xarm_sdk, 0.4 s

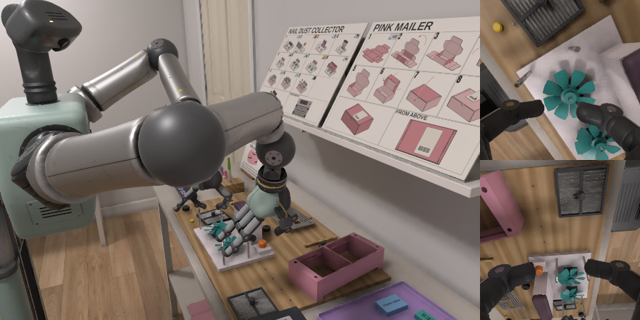R 465 -268 175, 1 25 -97, -100 1 0, 46, tips 0 -32 129, 23 100 132, 0 31 131, -23 100 131. L 442 58 108, 11 12 -99, 82 -57 2, 30, tips 0 25 129, 23 -100 131, 0 -23 131, -23 -103 129. Base. Camera 145 -936 614, 35 88 -32, 92 -39 -4
right.set_servo_cartesian([464.9, -268.3, 174.6, -179.8, 14.6, -90.7])
right.set_gripper_position(307)
right.move_thumb(0.0, -32.4, 129.2)
right.move_index(23.0, 99.8, 131.6)
right.move_middle(0.0, 30.9, 130.8)
right.move_ring(-23.0, 100.2, 131.3)
left.set_servo_cartesian([441.9, 58.3, 108.0, 178.8, -9.5, 55.6])
left.set_gripper_position(200)
left.move_thumb(0.0, 24.8, 129.2)
left.move_index(23.0, -100.1, 131.4)
left.move_middle(0.0, -22.6, 130.8)
left.move_ring(-23.0, -102.5, 128.9)
base.move(0.0, 0.0, 0.0)

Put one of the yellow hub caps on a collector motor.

right.set_servo_cartesian([464.8, -267.6, 174.9, -179.8, 14.6, -90.7])
right.set_gripper_position(308)
right.move_thumb(0.0, -32.7, 129.2)
right.move_index(23.0, 103.4, 128.1)
right.move_middle(0.0, 30.8, 130.7)
right.move_ring(-23.0, 103.3, 128.3)
left.set_servo_cartesian([415.5, 152.9, 108.0, 181.9, -13.6, 34.6])
left.set_gripper_position(203)
left.move_thumb(0.0, 24.7, 129.3)
left.move_index(23.0, -103.4, 128.2)
left.move_middle(0.0, -22.2, 130.7)
left.move_ring(-23.0, -102.3, 129.0)
base.move(0.0, -0.1, 0.0)
